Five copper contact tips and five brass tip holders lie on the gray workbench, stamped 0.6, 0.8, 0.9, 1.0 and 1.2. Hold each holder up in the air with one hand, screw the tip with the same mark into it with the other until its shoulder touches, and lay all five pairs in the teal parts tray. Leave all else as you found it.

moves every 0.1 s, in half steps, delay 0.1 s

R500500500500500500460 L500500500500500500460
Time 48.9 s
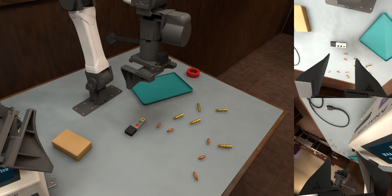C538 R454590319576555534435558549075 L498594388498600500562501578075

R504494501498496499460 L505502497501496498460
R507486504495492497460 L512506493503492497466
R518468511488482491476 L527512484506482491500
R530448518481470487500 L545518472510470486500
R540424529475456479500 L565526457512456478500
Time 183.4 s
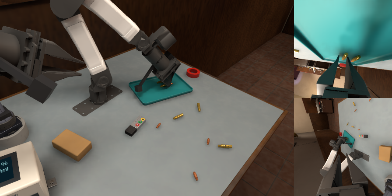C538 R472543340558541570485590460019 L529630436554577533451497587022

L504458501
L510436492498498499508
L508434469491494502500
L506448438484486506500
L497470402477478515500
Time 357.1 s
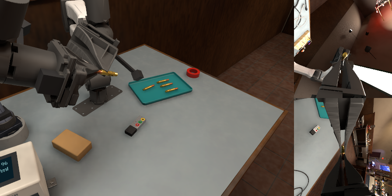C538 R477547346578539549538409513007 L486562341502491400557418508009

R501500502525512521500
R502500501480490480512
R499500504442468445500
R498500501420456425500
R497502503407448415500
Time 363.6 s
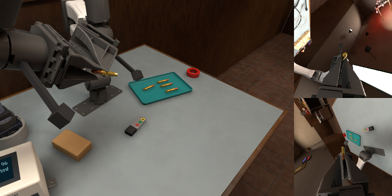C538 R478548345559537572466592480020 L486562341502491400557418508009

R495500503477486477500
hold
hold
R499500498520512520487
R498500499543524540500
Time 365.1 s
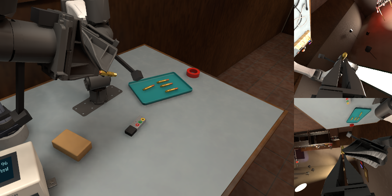C538 R478548345571526566432499573007 L485562341501492400557418508009

R503492503598552590500
R503494503598552590500
R501494502598554590500
R501494502599554588500
R501498502599554588500
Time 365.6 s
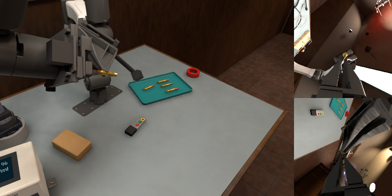C538 R478548345576533555494418556007 L486562341502491400557418508009

R499498502597554588500
R500500500587548579500
R501500496569538562500
R500500500527514524500
R503500497482490483513
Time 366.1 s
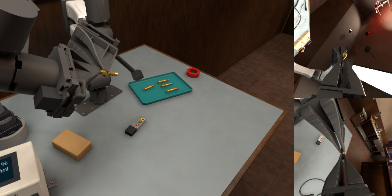C538 R478548345573543553557419487007 L486562341502491400557418509009

R499498502444466446500
R501496502421452423500
R503496503409446412500
R504498501406446409500
R504498499405446407500
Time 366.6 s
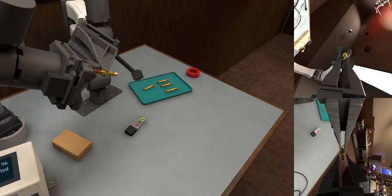C538 R478548346575537555524407529020 L486562341502491400557418508009

R502496501405446407500
R499496504405444407500
R497498503405444407500
R497496503405444407500
R495492503405444407500
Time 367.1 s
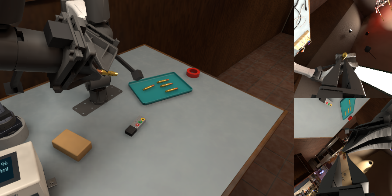C538 R478548345573527563449460576020 L486562341502491400557418508009

R495492503407446407500
R496496501405444407500
R496500501404444409500
R496502499404444409500
R496504501404444409500
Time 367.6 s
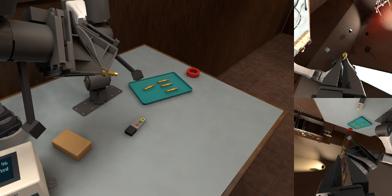C538 R478547345564528572428555542020 L486562341502491400557418508009

R496504501406446409500
R496502501414450417500
R496500499429458432500
R496500501455472457500
R496500501479486478500
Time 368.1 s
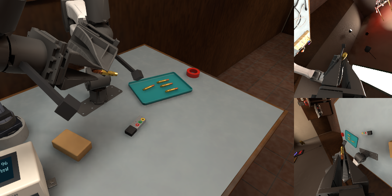C538 R478548345557539572476592469020 L486562341502491400557418508009

hold
R496500499
R498500499501502502487
R499498496520512520500
R501496496541526540500
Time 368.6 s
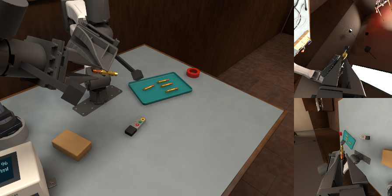C538 R478548346556540572487591460008 L486562341502491400557418508009

R498496499566538563497
R501496498584548580500
R498496501594554589500
R498496501596554591500
R499496504597554594500
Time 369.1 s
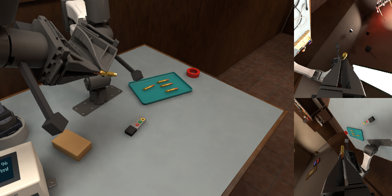C538 R478548346560531574443581513007 L485562341501492400557418508009

R499496504597554594500
R499496504599554594500
R499498504600554593500
R499498504598552592500
R499496504598552592500
